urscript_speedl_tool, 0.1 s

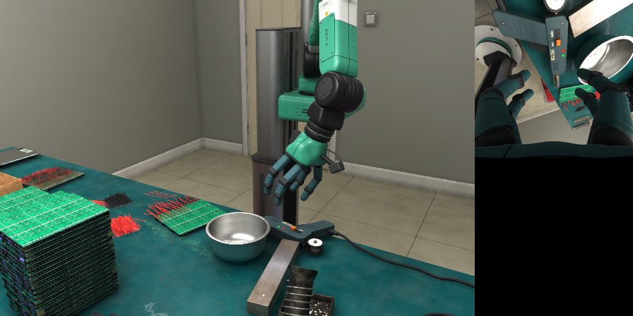R 102 377 818, -38 92 11, -72 -22 -66, 73, tips 18 -45 147, 18 45 146, -18 45 146, -18 -45 146. Camera 478, -1 33 94, 100 3 0

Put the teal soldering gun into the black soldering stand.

speedl(in_tool([0.011, -0.014, 0.092, 0.00, 0.00, 0.00]), a=5)
rq_move(107)
set_thumb([0.000, 0.000, 0.000])
set_index([0.000, 0.000, 0.000])
set_middle([0.000, 0.000, 0.000])
set_ring([0.000, 0.000, 0.000])
